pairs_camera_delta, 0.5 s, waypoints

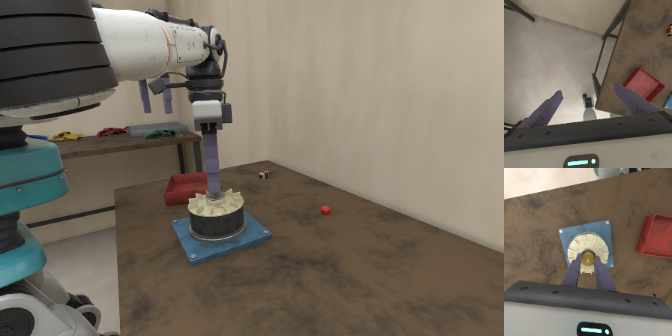R -78 32 528, 5 96 29, -17 -28 95, 30. L -348 -214 947, 5 96 29, 78 14 -61, 128. Base. Camera 292, -5 -96 -29

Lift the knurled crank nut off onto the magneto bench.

R: position x=+31 y=-24 z=-21 rotation rx=+0.4 ry=+6.7 rz=+2.0 grip=-29 | L: position x=+0 y=+0 z=+0 | base forward=+0 left=+0 turn_left=+0.0
